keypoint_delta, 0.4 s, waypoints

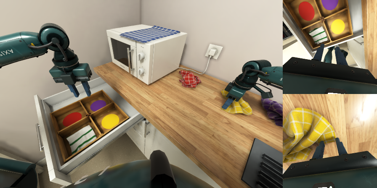R 447 409 371, 0 100 0, -75 -1 -66, 37. L -241 286 321, -1 100 0, 99 1 13, 36. Base. Head 8 42. Camera 586, 0 67 74, 100 0 0

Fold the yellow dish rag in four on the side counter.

R501516501501500502501500502 L500500500 B500500500 E501500
